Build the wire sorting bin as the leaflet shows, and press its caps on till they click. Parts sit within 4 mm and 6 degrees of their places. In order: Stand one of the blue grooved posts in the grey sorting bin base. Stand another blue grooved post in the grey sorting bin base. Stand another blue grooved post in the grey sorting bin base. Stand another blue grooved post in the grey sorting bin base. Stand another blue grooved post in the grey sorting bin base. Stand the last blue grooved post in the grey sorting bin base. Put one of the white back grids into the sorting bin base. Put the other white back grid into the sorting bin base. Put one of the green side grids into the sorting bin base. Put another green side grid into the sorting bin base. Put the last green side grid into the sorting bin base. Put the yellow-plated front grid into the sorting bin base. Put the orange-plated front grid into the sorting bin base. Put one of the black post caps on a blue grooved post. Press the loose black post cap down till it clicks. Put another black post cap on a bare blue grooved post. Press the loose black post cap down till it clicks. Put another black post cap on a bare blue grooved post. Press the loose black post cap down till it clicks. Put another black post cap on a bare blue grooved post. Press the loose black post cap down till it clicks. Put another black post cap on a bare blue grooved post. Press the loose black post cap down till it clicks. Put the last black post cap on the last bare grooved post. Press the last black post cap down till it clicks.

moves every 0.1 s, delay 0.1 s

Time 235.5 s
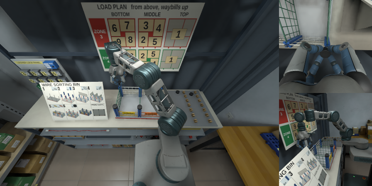C549 R459624385500600503428498570028t500477657i523500657m500523657r476500657e506565330

hold
hold
hold
Rt500510496i484501493r518501492
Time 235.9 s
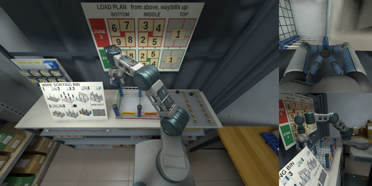C549 R457628385500600503428498570028t500477657i523500657m500523657r476500657e506568331

hold
Ri484501493r518501492
Ri484501492r518501491
Ri484501492r518501491
Ri484501492r518501491
R500501500i484501492r518501491
R500504499502500500500i484501492r518501491
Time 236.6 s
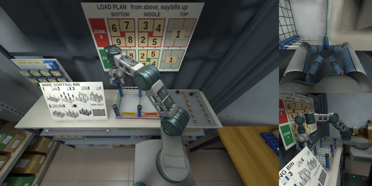C549 R457628385500600503428498570028t500477657i523500657m500523657r476500657e506568331

R500508499504500500500i485501493r518501492
R500509499i485501493r518501492e504503496
R500509499i485501492m499482491r518501491
R501508500i485501492m499482491r518501491
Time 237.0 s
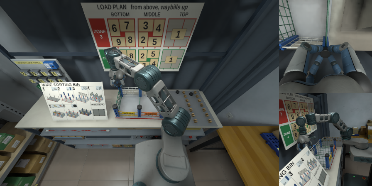C549 R457631385500600507428495570028t500477657i523500657m500523657r476500657e507568330

R500506500t500507497i488501495m499487494r514501494
Rt500502499i496500499m500495498r505500498
Rt500499500i501500500m500501500r499500500
Rt500497500i503500500m500503500r497500500
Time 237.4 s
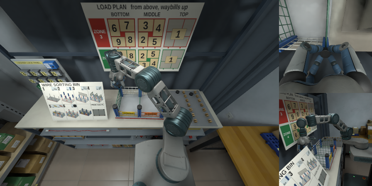C549 R457633385500600507429495570029t500476657i523500657m500524657r476500657e508570330

Rt500497500m500503500r497500500
hold
R500499500i502500500m500502500r499500500
R501493501496500500500t500499500i502500500
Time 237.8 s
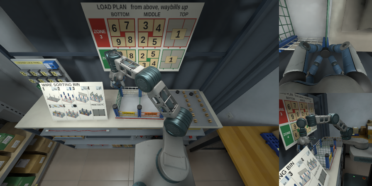C549 R457633385500600507428495570035t500473657i526500657m500527657r472500657e508570330

R501488501493500500500i502500500r499500500
R501491501m500501500
R500497500498500500500t500499500
Ri501500500
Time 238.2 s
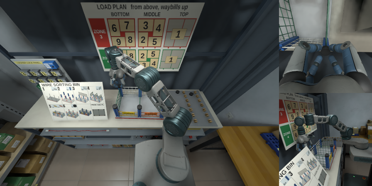C549 R458630385500600501429500570037t500472657i528500657m500528657r471500657e507573333

Rt500504500i496500500m500495500r504500500
hold
Rr504500500
Rt500504500i496500500m500496500r504500500
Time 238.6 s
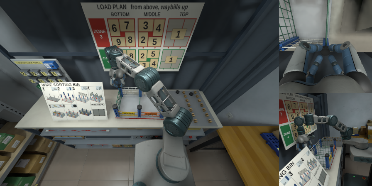C549 R458630385500600500429500570031t500475657i525500657m500525657r474500657e507573334

Rt500501500i498500500m500498499r502500499
Rt500505498i493500497m500492497r508500497
Rt500501500i498500499m500497499r503500499
Rt500505498i492500497m500492497r508500497
Rt500499502i502500502m500503502r498500502
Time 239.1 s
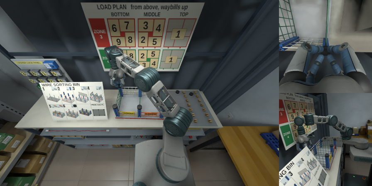C549 R458630385500600500429500570021t500479656i520500655m500519656r480500656e507573334

Rt500501499i498500499m500497499r502500499
Rt500505497i492500496m500491496r508500496
Rt500509496i488500494m500488494r513500494
R501501500t500506498i491500496m500490495r509500496
R501507500t500500501i500500501m500498500r501500501
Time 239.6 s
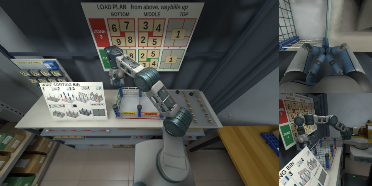C549 R458630385500600500429500570006t500487653i511500652m500511653r489500652e507573334

R500511501t500491505i511500506m500510505r489500506
R500517501t500489505i510500505m500511505r490500505
R500521501499500499500t500488506i510500505m500513506r489500505
R500522501t500486506i512500505m500514506r487500505
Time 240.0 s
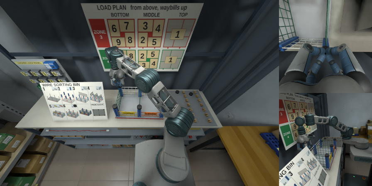C549 R457630386499600501429498570007t500487653i513500653m500512653r488500653e507576335

R500520501t500484507i513500506m500516506r486500506
R500512501t500483508i515500507m500518507r484500507
R499504501t500474508i523500507m500526507r476500507
R499503502t500478504i527500506m500529506r472500506
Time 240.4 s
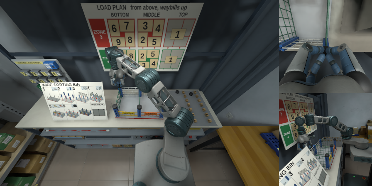C549 R457630385499600501429499570022t500475659i514500654m500516654r485500654e507575335

R499502502t500497498i517500502m500521503r481500503
Rt500507497i501500499m500500499r499500499
R501499499i493500498m500491498r508500498
R500506500m500490498
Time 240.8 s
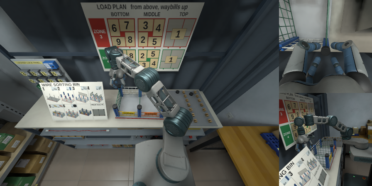C549 R458630385500600500429500570051t500468658i535500659m500538659r464500659e507574334

R500511500m500494499r505500499
R501509500m500497499
hold
hold
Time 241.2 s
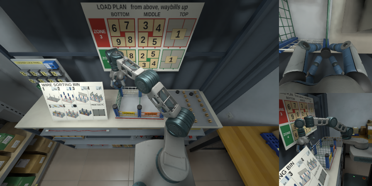C549 R458634385500600500429500570041t500470658i530500658m500530658r470500658e508577335

Rt500506500i494500500m500495500r506500500
hold
Rt500506500i494500500m500495500r506500500
Rt500502499i498500499m500499499r502500499
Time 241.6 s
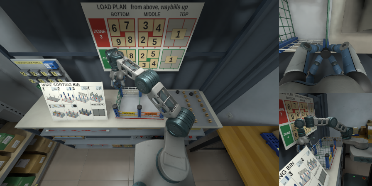C549 R458634385500600500429500570032t500475658i525500658m500526658r475500658e508577335

Rt500505497i492500496m500493497r508500496
Rt500509495i486500493m500486494r514500493
R500499500t500511495i482500492m500483492r517500492
R500497500t500511495i483500492r517500492
hold
R500496500
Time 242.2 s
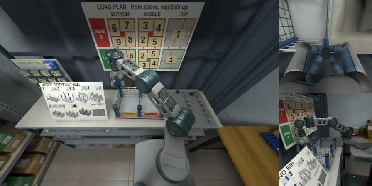C549 R458634385500600500429500570027t500478656i523500657m500523656r477500657e508577334

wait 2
Rt500505498i491500497m500492497r508500497
Rt500501500i499500500m500501500r500500499
Rt500498500i502500500m500502500r498500500
Rt500496500i504500500m500504500r496500500
Rt500496499i504500499m500504499r496500499
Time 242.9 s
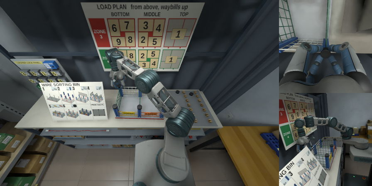C549 R458633385500600500429500570033t500474657i526500658m500526657r474500657e508577335

hold
Rt500498500i502500500m500501500r498500500
Rt500498501m500501501r498500501
R501495500t500498501i502500500m500501501
R502484500
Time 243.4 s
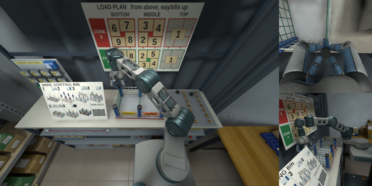C549 R458633385500600500429500570039t500471657i529500657m500529657r471500657e508577335

R513480498500499500500t500499500r499500500
R531485495m500501500
R548492495500498500500
R554496494500498500500
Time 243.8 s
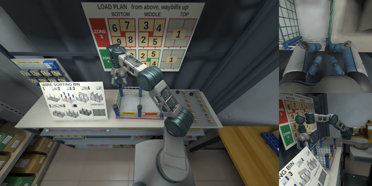C549 R464627384500600500428500569041t500470657i530500657m500530657r470500657e513570332

R554499493500498500500
R553500493499498500500
R555500494499497500500
R555501495
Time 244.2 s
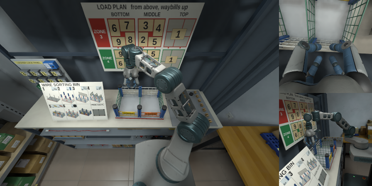C549 R489626381500600501425500567042t500470657i530500657m500530657r470500657e536568324

R554501496499498500500
R554502497499498499500
R554503500500498500500
R554504500500497500500
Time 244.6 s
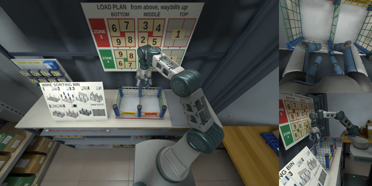C549 R509627379500600500423500564042t500470657i530500657m500531657r470500657e548566319

R555505502
R554506504499498500500e524505492
R553507505499498500500e524508495
R554508506500498500500
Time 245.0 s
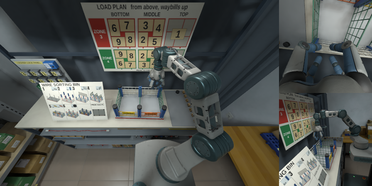C549 R535629380500600500421500561042t500470657i530500657m500531657r470500657e563565313

R553508508500498500500
R553509510500498499500
R552510511500498499500
R552510511500498500500
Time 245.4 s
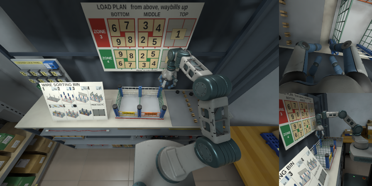C549 R555633383500600500419500559042t500470657i530500657m500531657r470500657e570566312

R552510512501498500500e521511507
R552510512501498500500
R549514510500498499500
R543521509500498499500
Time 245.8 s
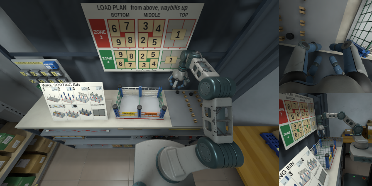C549 R580638388499600500417499556042t500470657i530500657m500531657r470500657e581571317

R531524507
R517523504
R505518502
R500509501
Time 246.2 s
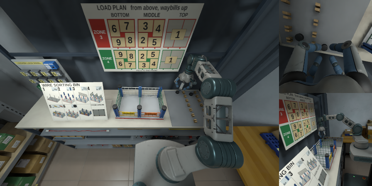C549 R591647390500600500416500554042t500470657i530500657m500531657r470500657e584575319

hold
hold
hold
R500500500
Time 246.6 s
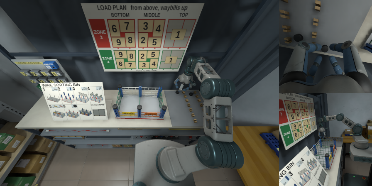C549 R591649390500600500416500555042t500470657i530500657m500531657r470500657e584575319

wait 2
R499510505
R499520511
R499530513
R500534512e500520513
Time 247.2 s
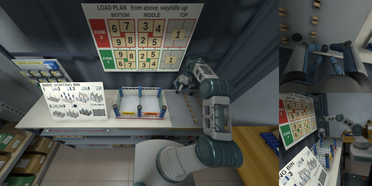C549 R591653392500600500416500555042t500470657i530500657m500531657r470500657e584578321

R500529506
R500521502t500505500i496500500m500496500r504500500
R499511500
R500504500500499500500t500505500m500496500r504500500
